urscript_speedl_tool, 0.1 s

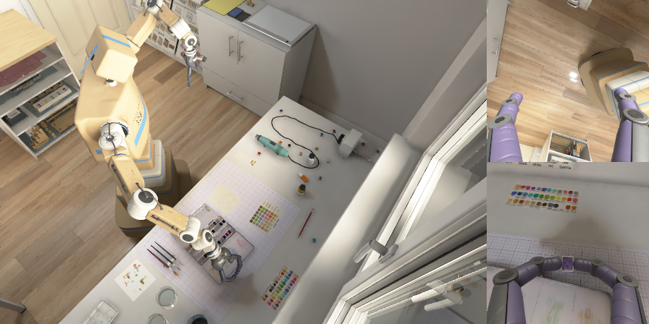R 8 1362 330, 59 71 -38, -54 0 -84, 13, tips 0 -15 130, 0 14 131. L -249 1214 1371, 0 100 0, -21 0 -98, 126, tips 0 75 146, 0 -74 147. Base. Camera 1406, 2 84 55, 100 -2 0

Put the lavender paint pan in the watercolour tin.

speedl(in_tool([-0.114, -0.094, -0.109, -0.13, -0.01, 0.13]), a=5) # right
rq_move(235) # right
set_thumb([0.000, 0.000, 0.000]) # right
set_index([0.000, 0.000, 0.000]) # right
speedl(in_tool([0.000, 0.000, 0.000, 0.00, 0.00, 0.00]), a=5) # left
rq_move(0) # left
set_thumb([0.000, 0.000, 0.000]) # left
set_index([0.000, 0.000, 0.000]) # left
set_base([0.000, 0.000, 0.00])
